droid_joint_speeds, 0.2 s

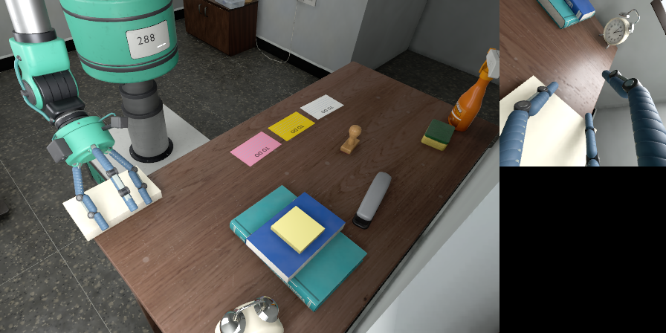R joints 45 22 55 91 -50 -46 101, 644 -373 50, 81 -2 -59, 59 -1 81, 102. Torso joints 152. Camera 1091 -500 606, -48 51 -71, 70 71 5

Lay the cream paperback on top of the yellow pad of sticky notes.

[0.02, -0.01, -0.01, 0.03, -0.07, 0.00, 0.03, 0.20, 0.000]
